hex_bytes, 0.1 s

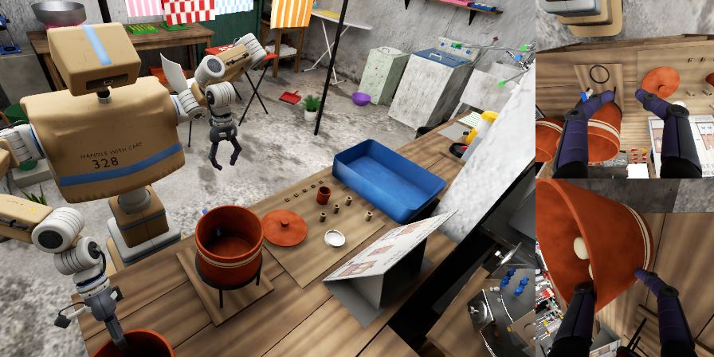R -268 745 246, 39 79 -47, -50 62 61, 10, tips 0 -5 144, 0 22 150. L -89 600 760, 7 99 -9, 80 0 60, 30, tips 0 24 146, 0 -23 147. Base. Camera 907, 6 65 76, 100 -9 0

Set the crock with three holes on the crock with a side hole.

800800800800800800FFF800800800800800800800800800800800800C31800800800800800800800800800
